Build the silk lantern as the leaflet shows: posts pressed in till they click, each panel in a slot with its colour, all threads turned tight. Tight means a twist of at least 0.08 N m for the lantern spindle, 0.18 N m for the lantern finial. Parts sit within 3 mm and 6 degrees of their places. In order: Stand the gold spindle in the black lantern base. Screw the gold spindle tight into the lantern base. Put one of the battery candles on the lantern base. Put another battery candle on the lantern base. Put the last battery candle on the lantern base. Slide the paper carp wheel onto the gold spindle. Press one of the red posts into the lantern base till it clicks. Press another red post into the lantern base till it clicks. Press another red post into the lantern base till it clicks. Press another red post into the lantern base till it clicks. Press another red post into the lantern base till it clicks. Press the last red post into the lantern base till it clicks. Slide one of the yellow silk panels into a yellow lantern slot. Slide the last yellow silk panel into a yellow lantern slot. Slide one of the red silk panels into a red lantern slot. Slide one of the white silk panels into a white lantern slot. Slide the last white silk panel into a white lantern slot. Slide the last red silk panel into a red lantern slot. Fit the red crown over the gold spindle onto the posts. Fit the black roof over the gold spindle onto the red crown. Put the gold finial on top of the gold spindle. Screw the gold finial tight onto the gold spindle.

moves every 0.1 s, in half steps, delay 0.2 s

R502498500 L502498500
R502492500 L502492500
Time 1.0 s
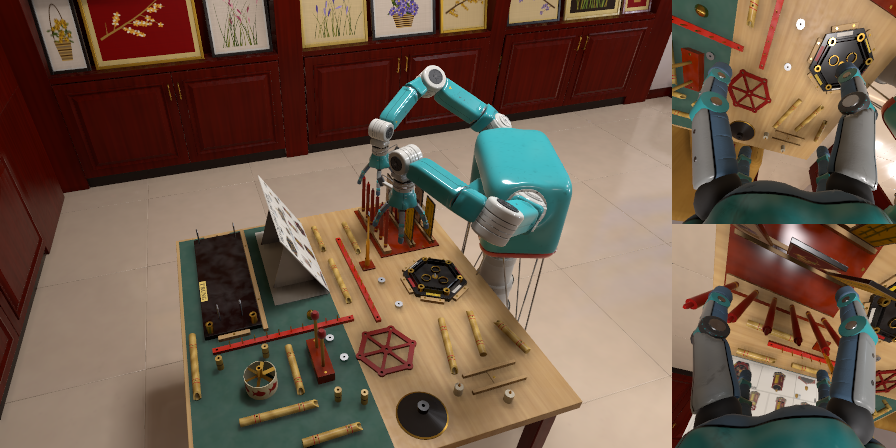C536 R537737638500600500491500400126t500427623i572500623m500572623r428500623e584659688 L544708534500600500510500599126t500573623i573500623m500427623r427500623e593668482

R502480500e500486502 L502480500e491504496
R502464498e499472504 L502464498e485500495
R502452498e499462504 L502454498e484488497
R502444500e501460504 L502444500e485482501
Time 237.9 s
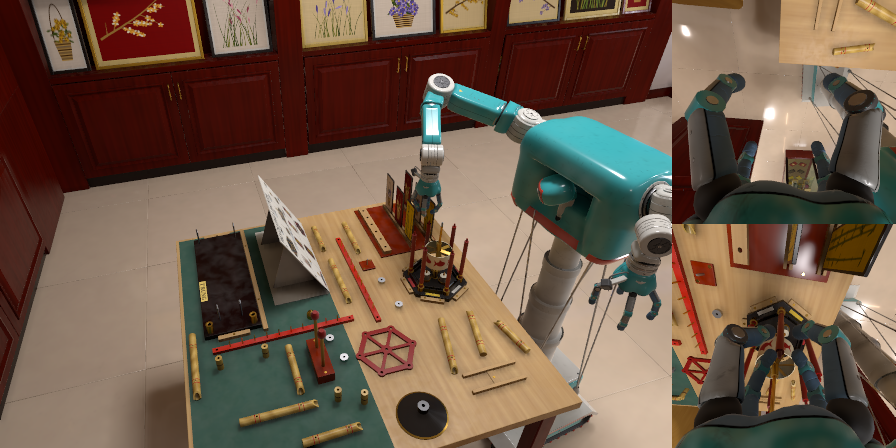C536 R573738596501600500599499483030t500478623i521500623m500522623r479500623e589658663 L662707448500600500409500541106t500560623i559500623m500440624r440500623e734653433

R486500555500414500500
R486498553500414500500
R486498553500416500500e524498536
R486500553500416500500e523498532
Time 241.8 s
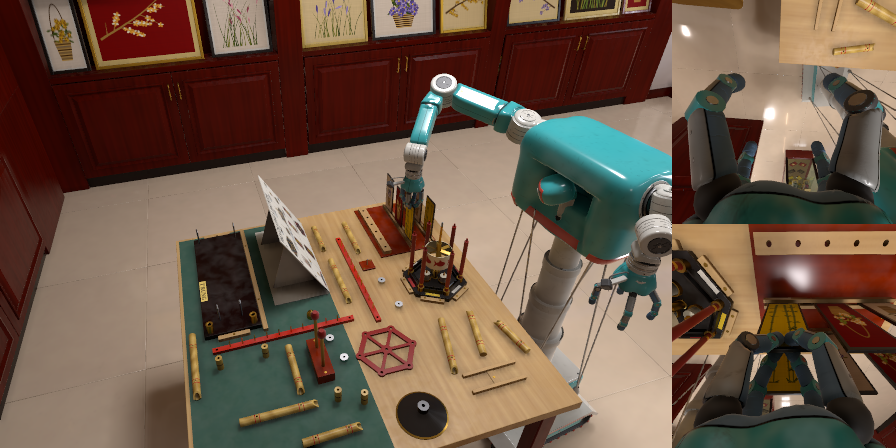C536 R566751619500600500546500589005t500491622i510500622m500509623r491500622e595664677 L662707448500600500409500541106t500560623i559500623m500440624r440500623e734653433

R501484502
R500468500
R501450497
R498440488
R485450454
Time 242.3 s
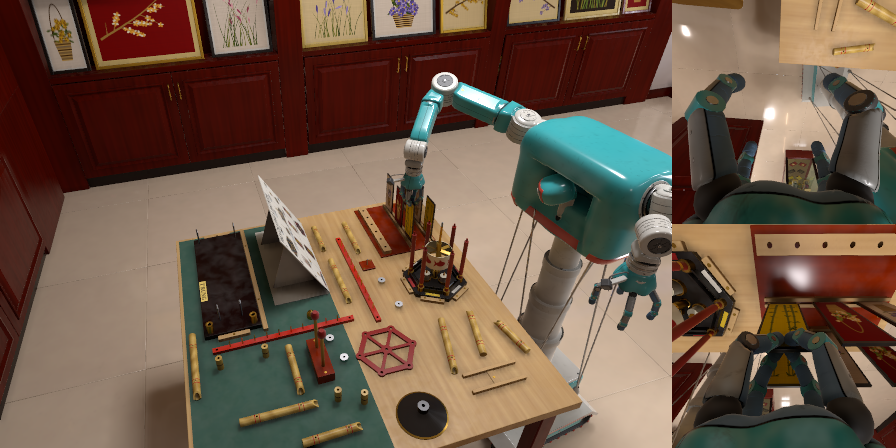C536 R565746619500600500546500589005t500491622i510500622m500509623r491500622e596663678 L662707448500600500409500541106t500560623i559500623m500440624r440500623e734653433

R473470418e457492434
R466486395
R464494388
R465496387
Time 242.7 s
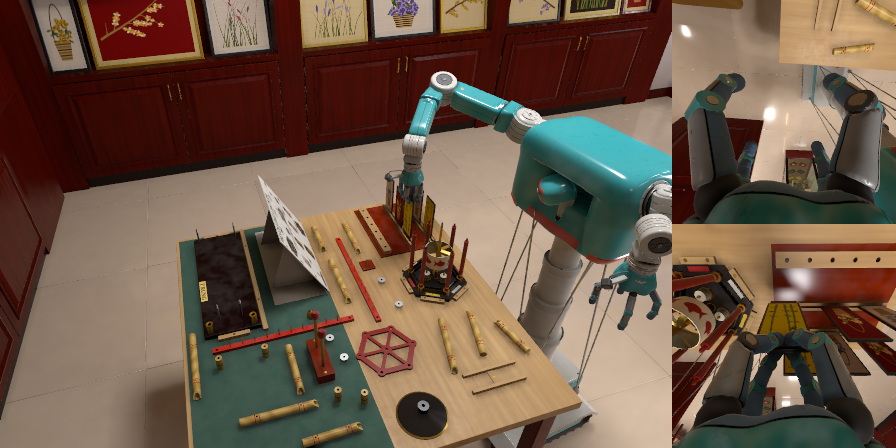C536 R560738604501600500546500589005t500491622i510500622m500509623r491500622e590660666 L662707448500600500409500541106t500560623i559500623m500440624r440500623e734653433

R468496388
R470498388
R473498385
R486498385501494502500
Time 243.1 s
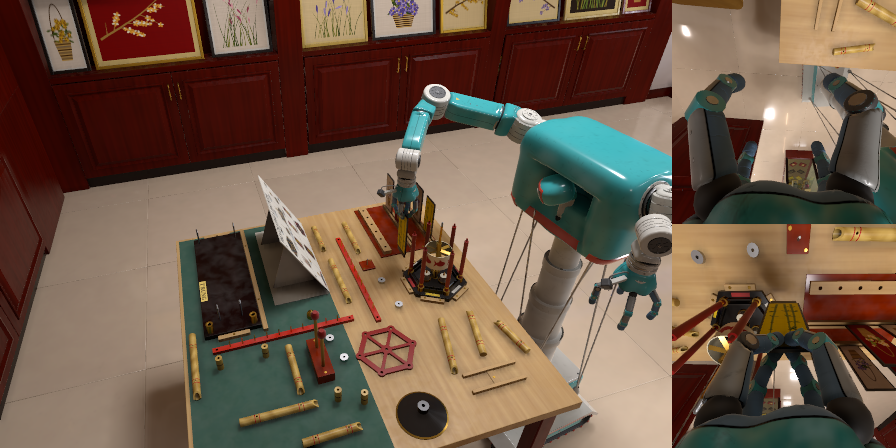C536 R553738579501600500546499589005t500491622i510500622m500509623r491500622e581664643 L662707448500600500409500541106t500560623i559500623m500440624r440500623e734653433

R503496386499482503500
R524496387498462501500
R543496393500440500500e513508405
R564496406498418501500
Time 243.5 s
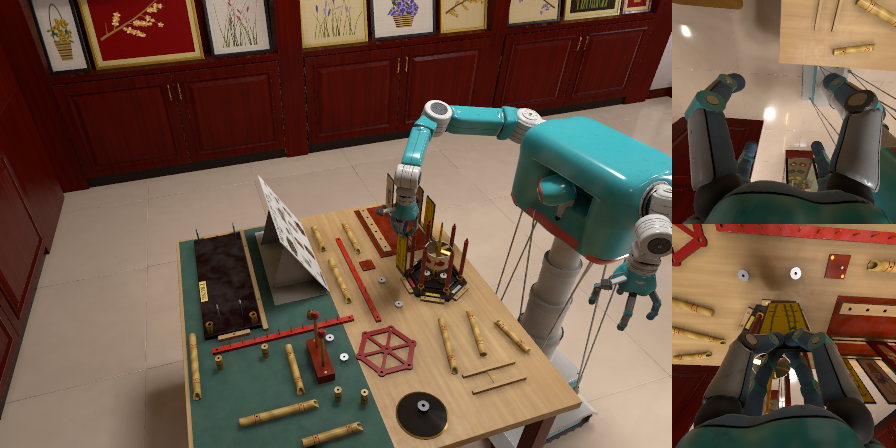C536 R553738554501600500533500595005t500491622i510500622m500509623r491500622e580668619 L662707448500600500409500541106t500560623i559500623m500440624r440500623e734653433

R578498422498406501500
R578504456498416501500
R570508490498434501500i483499490m501482489r516499490
R551512515500456500500
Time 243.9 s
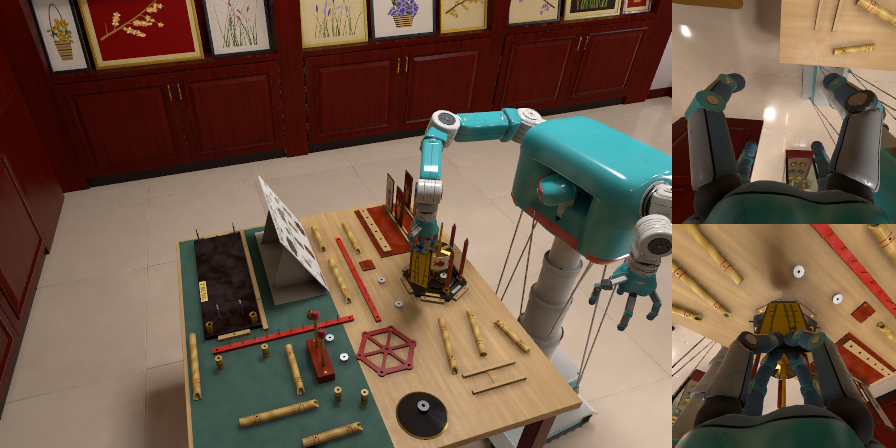C536 R568738537501600500471500596005t500491622i510500622m500509623r491500622e583669607 L662707448500600500409500541106t500560623i559500623m500440624r440500623e734653433

R536514528500474500500
R525512525500486500500
R516506518500490500500
R508502510
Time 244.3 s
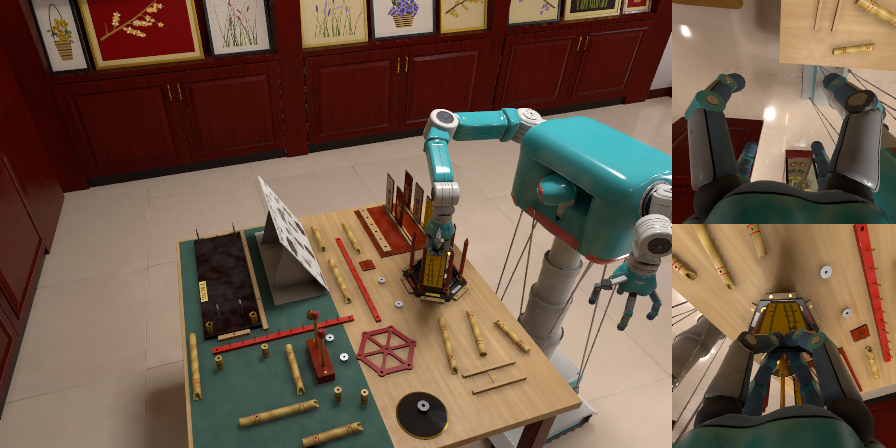C536 R577741541500600500449500586005t500491622i510500622m500509623r491500622e582669612 L662707448500600500409500541106t500560623i559500623m500440624r440500623e734653433

hold
R503498501
hold
hold
hold
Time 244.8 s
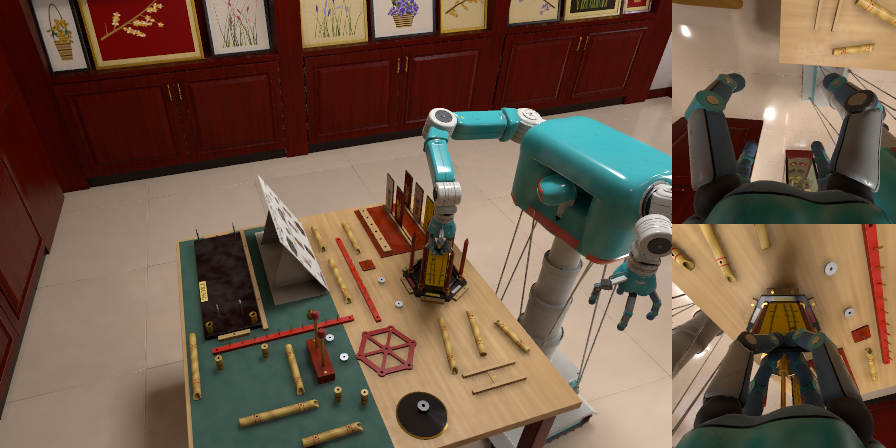C536 R578742543500600500447500585005t500491622i510500622m500509623r491500622e581669613 L662707448500600500409500541106t500560623i559500623m500440624r440500623e734653433

hold
R504500507
R507502515501500502500
R506502519
R506502517
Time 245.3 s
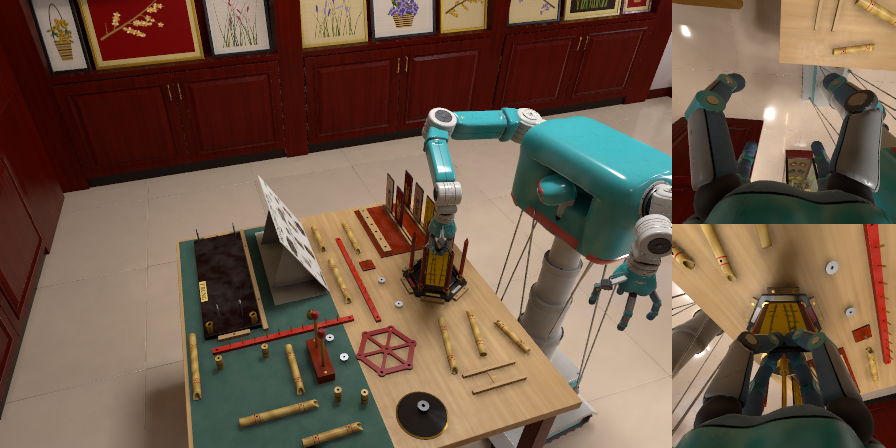C536 R578742543500600500447500585005t500491622i510500622m500509623r491500622e581669613 L662707448500600500409500541106t500560623i559500623m500440624r440500623e734653433

R504508511
R502512506
R501514502i483499489m501482489r516499490
R502516499
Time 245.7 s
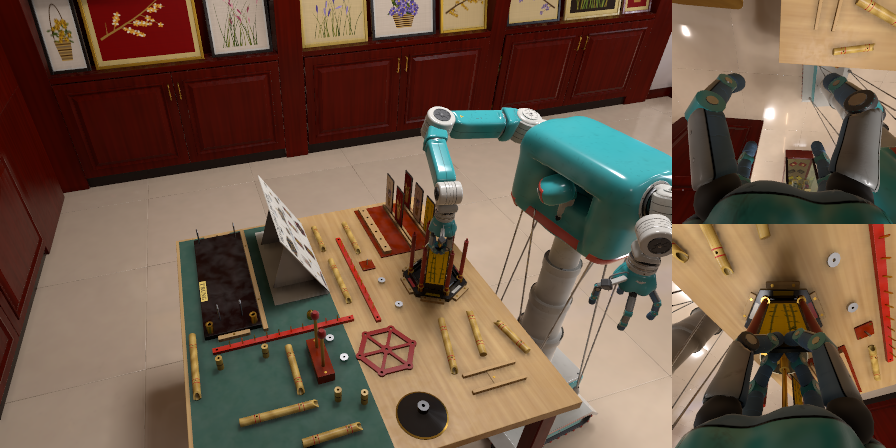C536 R579744546499600500447499585005t500491622i510500622m500509623r491500622e581669616 L662707448500600500409500541106t500560623i559500623m500440624r440500623e734653433

R502516499
R502514499i483499489m501482489r516499490
R503508501t500513492i483499489m501482489r516499490
Ri483499490m501482490r516499490
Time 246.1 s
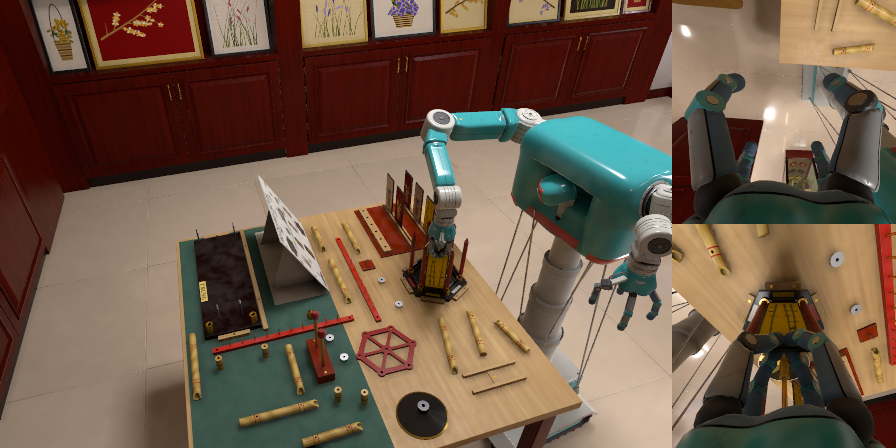C536 R579748546500600500447499585005t500491622i510500622m500509623r491500622e581672615 L662707448500600500409500541106t500560623i559500623m500440624r440500623e734653433

R501502502i483499490m501482490r516499490
Rt500512493i483499490m501482489r516499490
Rt500509495i487499493m501486492r512499493
R503500501t500503499i495500498m500495498r504500498
R501498502t500499500i501500500m500501500r499500500
R501498502t500498500i502500500m500502500r498500500
Rt500497499i503500499m500503499r497500499
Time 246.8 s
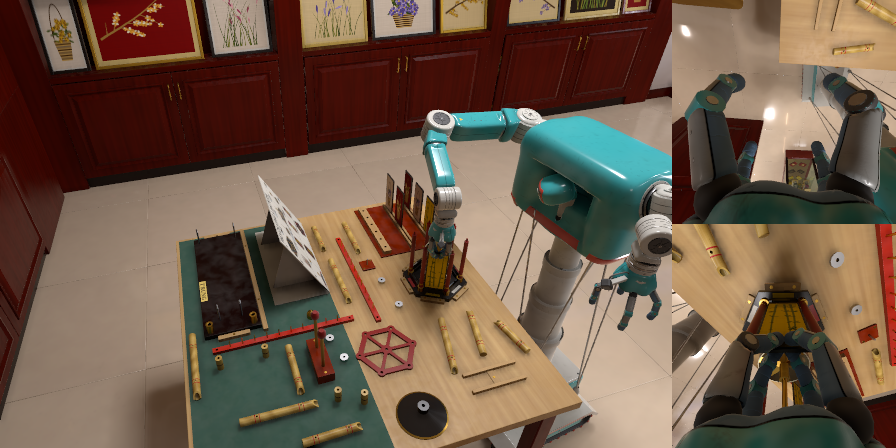C536 R579748546499600500447499585005t500490622i510500622m500509623r491500622e581672615 L662707448500600500409500541106t500560623i559500623m500440624r440500623e734653433

Rt500496500i504500500m500504500r496500500
Rt500494500i506500500m500507500r494500500
R502496499r495500501
Ri503500501
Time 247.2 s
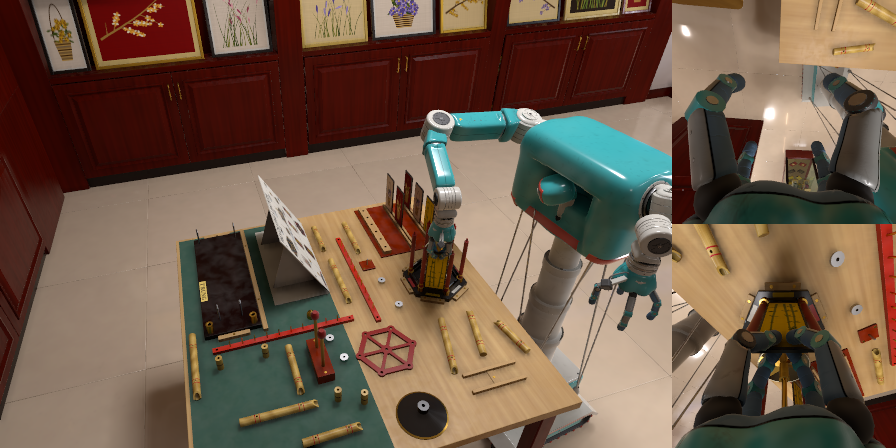C536 R579749546499600500447499585014t500486622i514500622m500513623r487500622e581672615 L662707448500600500409500541106t500560623i559500623m500440624r440500623e734653433

Rt500499501
hold
hold
hold
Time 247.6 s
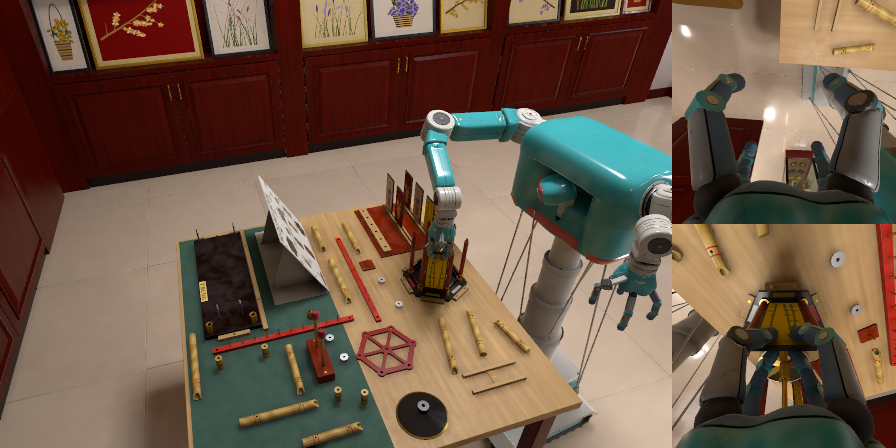C536 R579748546499600500447499585023t500482623i518500623m500518623r483500623e581672615 L662707448500600500409500541106t500560623i559500623m500440624r440500623e734653433

hold
hold
R503478501
R503452501
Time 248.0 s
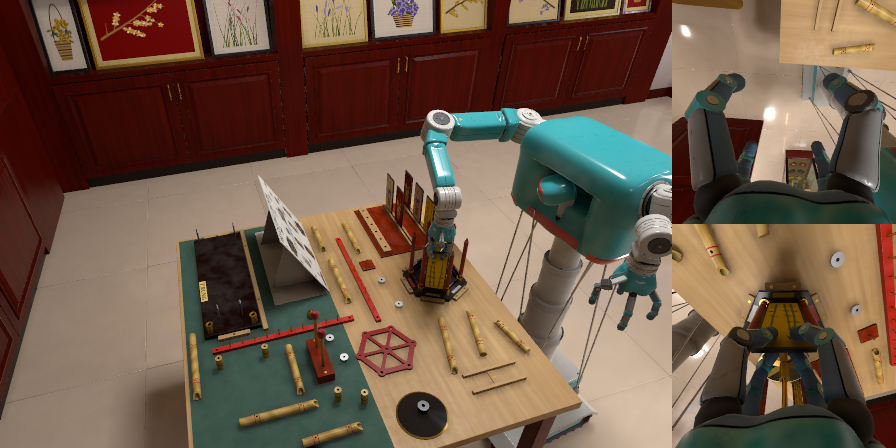C536 R579748546499600500447499585023t500482623i518500623m500518623r483500623e581672615 L662707448500600500409500541106t500560623i559500623m500440624r440500623e734653433

R500420500
R501396504500502500500t500496500i504500500m500504500r496500500
R503388522500510500500e509432533
R505400549500518500500m500503500
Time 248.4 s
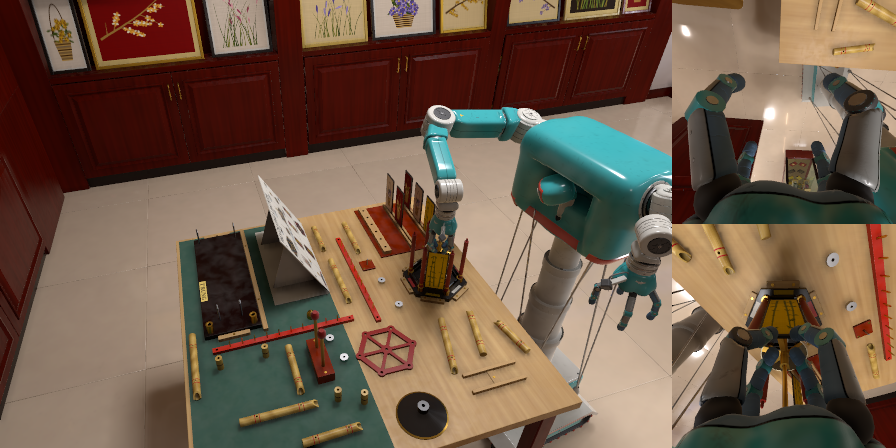C536 R579739546499600500447499585023t500482623i518500623m500518623r483500623e581667617 L662707448500600500409500541106t500560623i559500623m500440624r440500623e734653433

R508442582500530500500
R508486609500540500500
R507516620499544498500
R509530619499544498500
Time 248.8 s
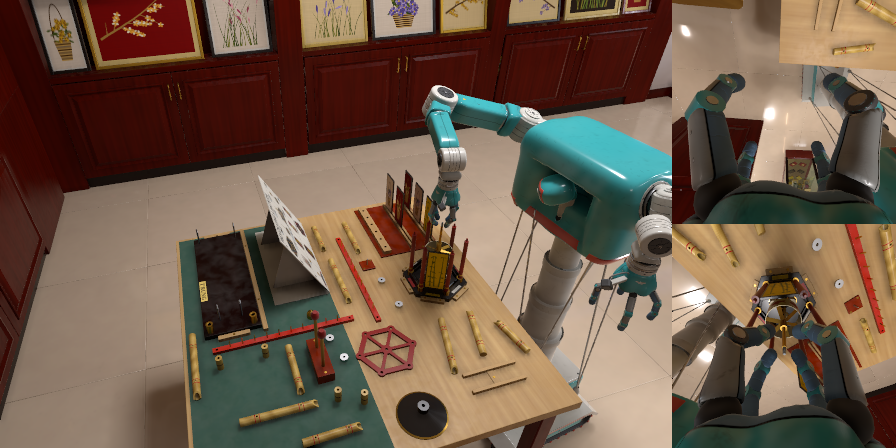C536 R580720559499600500462500593030t500478623i522500623m500522623r479500623e583654635 L662707448500600501409500541106t500560623i559500623m500440624r440500623e734653433

R511534616500544500500
R511534616500544500500e533506607
R511532618501544497500e542504602
R511532618501544497500e550508603
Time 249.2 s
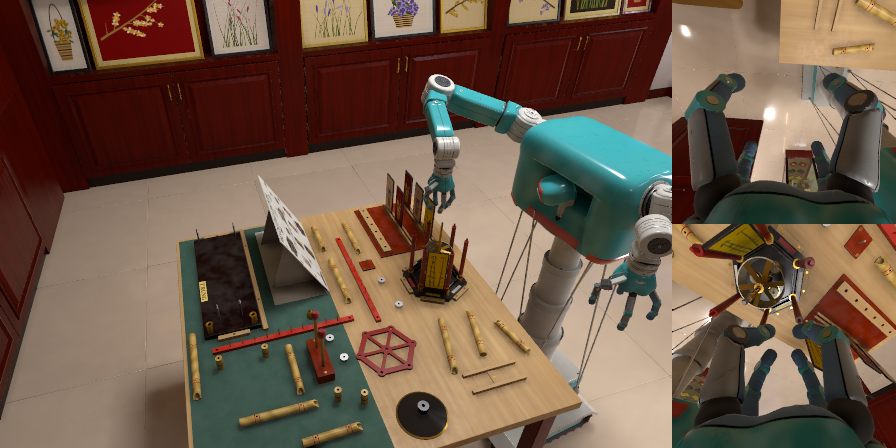C536 R582726585499600500495500600030t500478623i522500623m500522623r479500623e588655659 L662707448500600501409500541106t500560623i559500623m500440624r440500623e734653433

R511534616500544500500e559510598
R510534615500544500500e565510590
R508536603500538500500
R506538584502530499500
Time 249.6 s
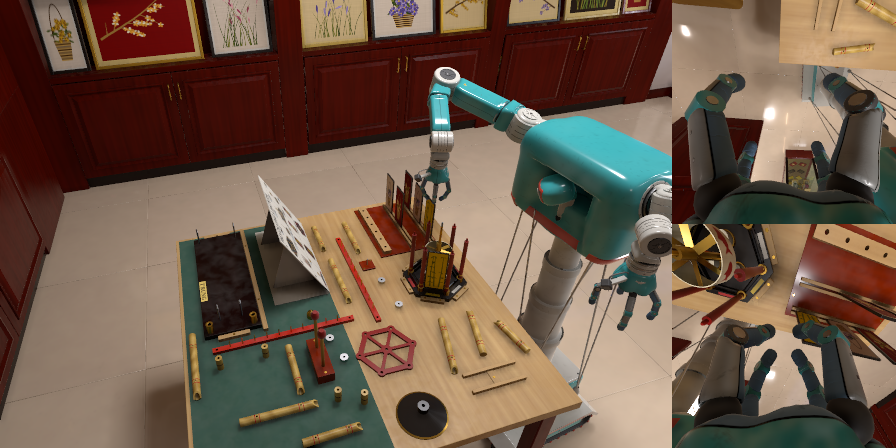C536 R583734611500600499528501596030t500478623i522500623m500522623r479500623e600657681 L662707448500600501409500541106t500560623i559500623m500440624r440500623e734653433

R505534547502518499500
R502526514
R500514500
hold
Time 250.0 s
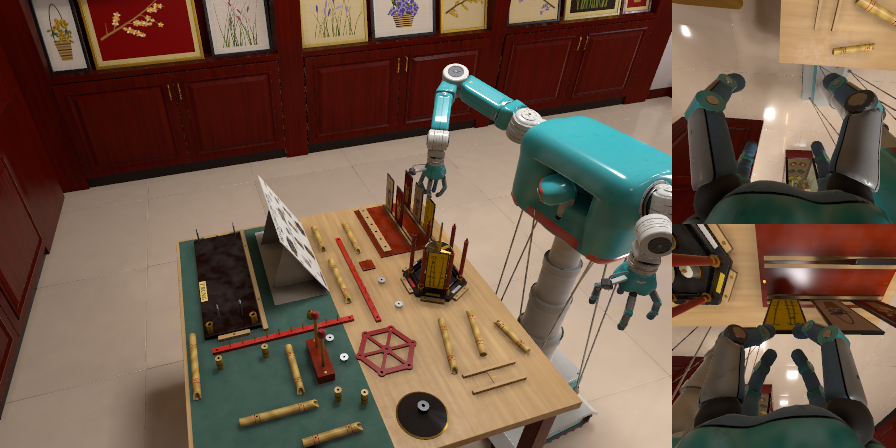C536 R585742625500600500546500589030t500478623i522500623m500522623r479500623e607659688 L662707448500600500409500541106t500560623i559500623m500440624r440500623e734653433

hold
hold
hold
hold
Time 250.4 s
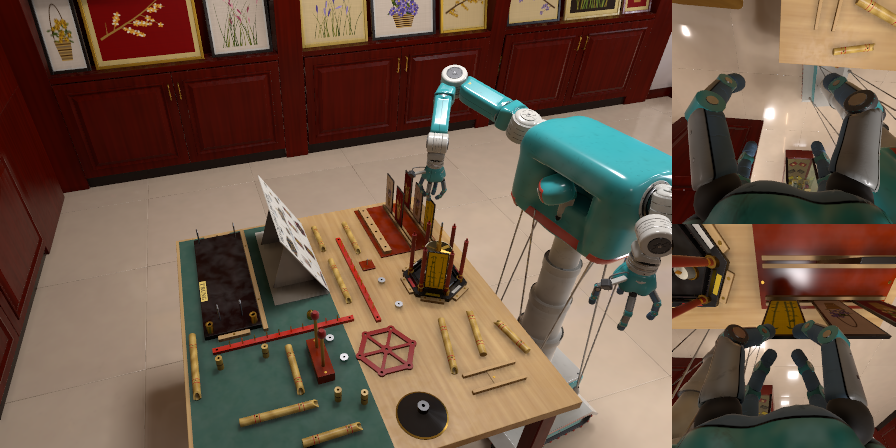C536 R584744625500600500546500589030t500478623i522500623m500522623r479500623e606660687 L662707448500600500409500541106t500560623i559500623m500440624r440500623e734653433

hold
R501516502
R501534502
R501532502
R502520499
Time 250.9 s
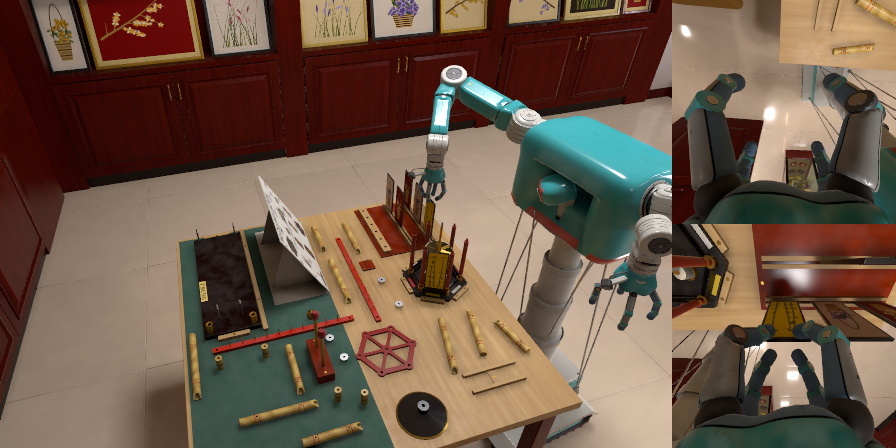C536 R584747625500600500546500589030t500478623i522500623m500522623r479500623e605661687 L662707448500600500409500541106t500560623i559500623m500440624r440500623e734653433

R502508499
hold
hold
Rt500505500i495500500m500496500r503500500
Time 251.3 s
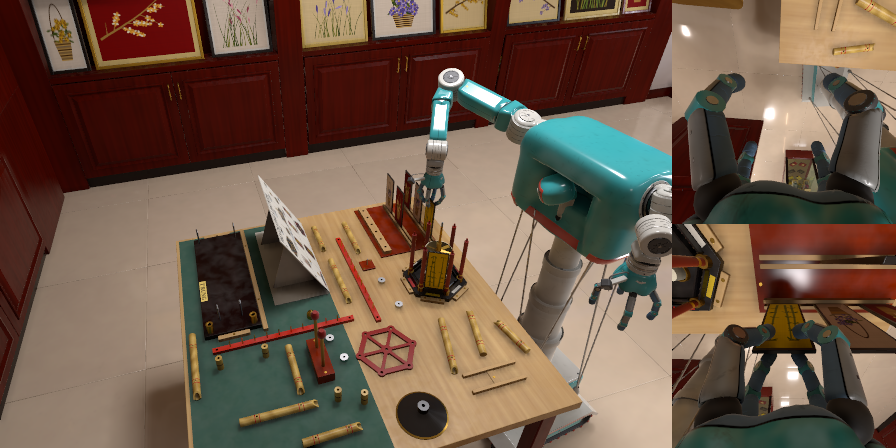C536 R584750625500600500546500589030t500478623i522500623m500522623r479500623e604662686 L662707448500600500409500541106t500560623i559500623m500440624r440500623e734653433

Rt500506500m500495500r504500500
Rt500506500i494500500m500495500r504500500
Rt500506500i494500500m500495500r504500500
Rt500506500i494500500m500495500r504500500
Rt500506500i494500500m500495500r504500500
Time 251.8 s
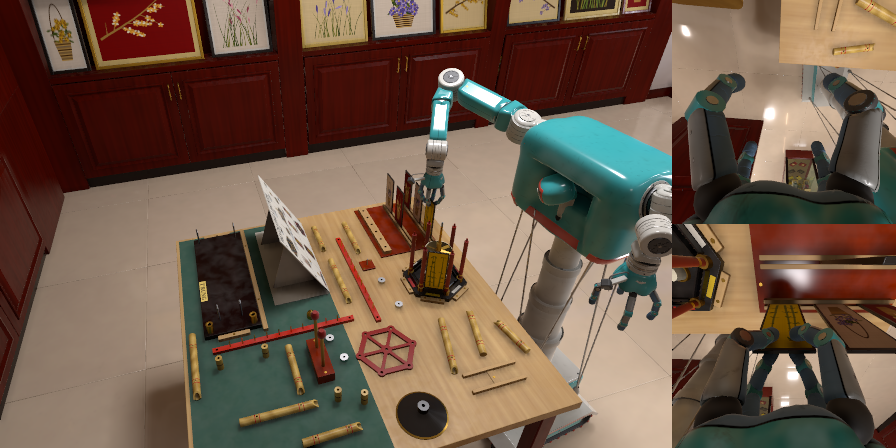C536 R584750625500600500546500589018t500485624i516500624m500517623r483500623e604662686 L662707448500600500409500541106t500560623i559500623m500440624r440500623e734653433

Rt500506499i494500499m500494499r505500500
Rt500506499i494500499m500494499r505500500
Rt500501499i494500499m500499499r505500500
Rt500504498i495500497m500494497r505500497
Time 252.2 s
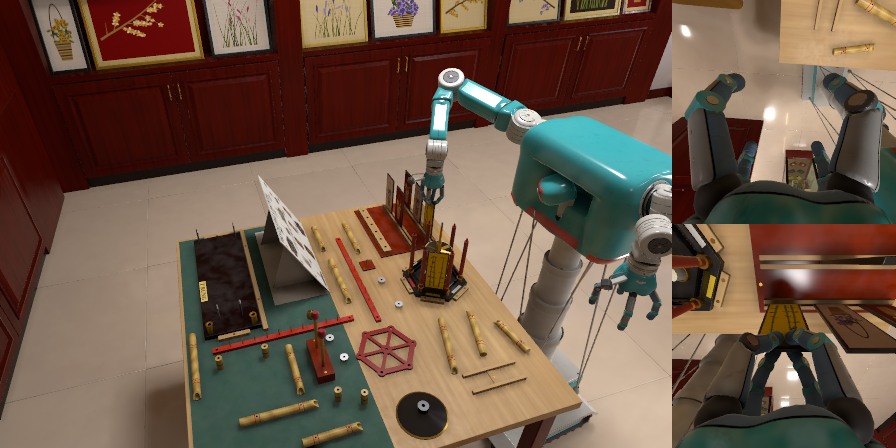C536 R584750625500600500546500589008t500491624i510500624m500513624r487500624e604662686 L662707448500600500409500541106t500560623i559500623m500440624r440500623e734653433

Rt500509495i488500493m500487493r512500493
Rt500514492i482500488m500480488r518500488
Rt500514492i482500488m500480488r518500489
hold
Rt500513492m500482489
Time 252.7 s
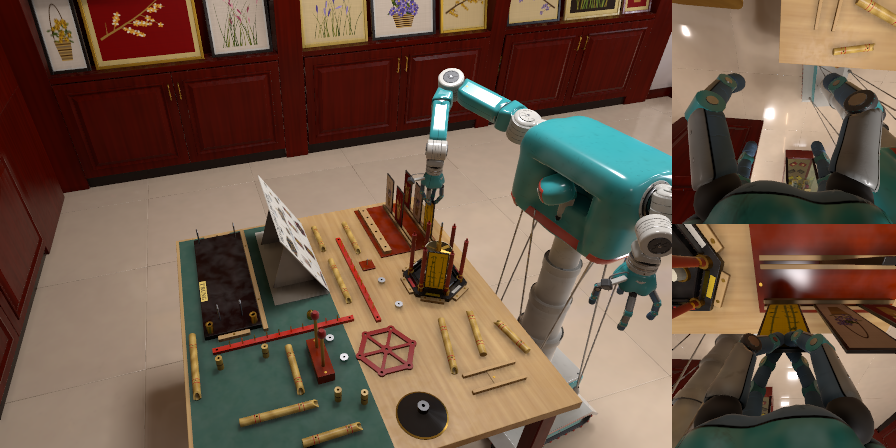C536 R584750625500600500546500589005t500492623i508500622m500511623r489500622e604662686 L662707448500600500409500541106t500560623i559500623m500440624r440500623e734653433

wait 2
R502488499
R500474500
R500456500500502500500
R501444496500508500500
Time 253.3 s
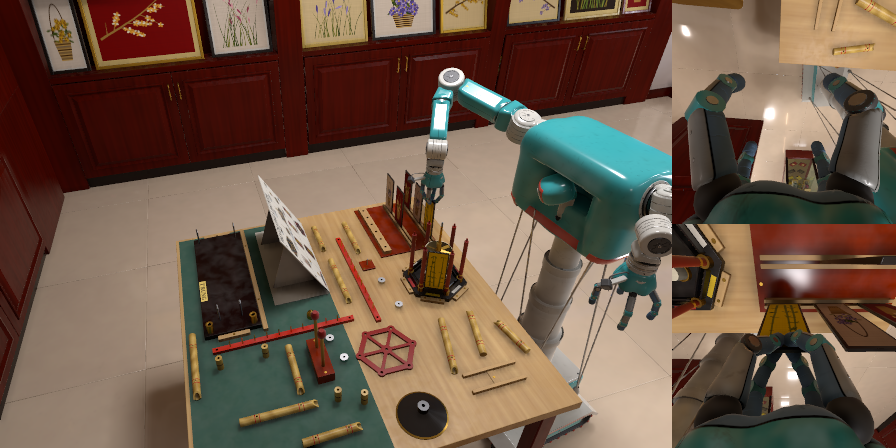C536 R584748625500600500546500589005t500492623i508500622m500511623r489500622e605661687 L662707448500600500409500541106t500560623i559500623m500440624r440500623e734653433

R502448480500536500500
R503462465500568500500e484484478
R506480454500588500500
R507492449500594500500
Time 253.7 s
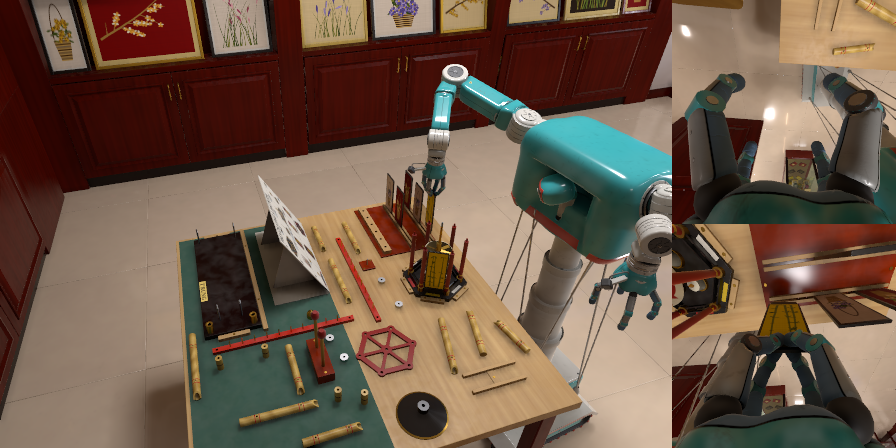C536 R585738621500600500568500573005t500492623i508500622m500511623r489500622e605658686 L662707448500600500409500541106t500560623i559500623m500440624r440500623e734653433

R507498449500596500500
R507498449500596500500
R507498449500598500500e466496454
R507498449500598500500
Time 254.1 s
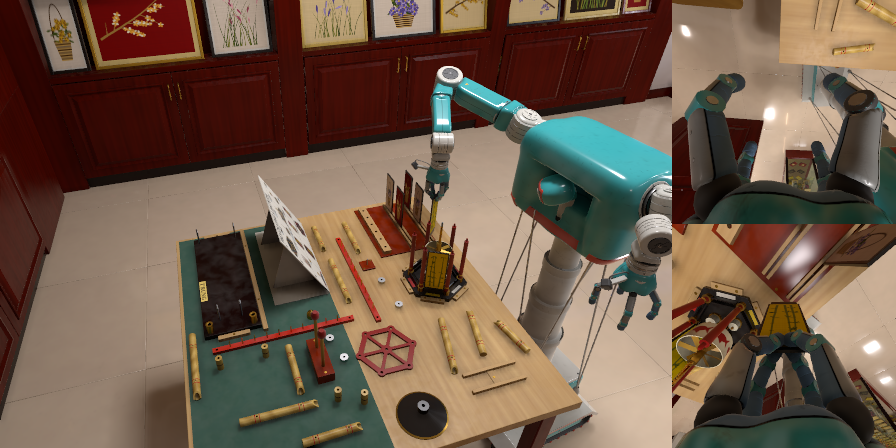C536 R586737610500600500599500512005t500492623i508500622m500511623r489500622e597658677 L662707448500600500409500541106t500560623i559500623m500440624r440500623e734653433

R507498449500598500500
R507498449498596501500
R507502449498588501500
R506506448500576500500
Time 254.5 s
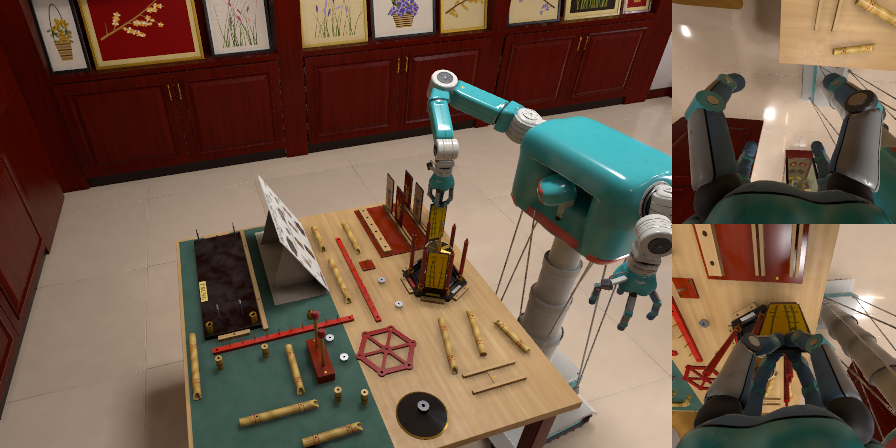C536 R587738599500600500582500443005t500492623i508500622m500511623r489500622e591658667 L662707448500600500409500541106t500560623i559500623m500440624r440500623e734653433

R504512453500550500500e476504451
R502516461498524501500e481506456
R502514474
R503510484
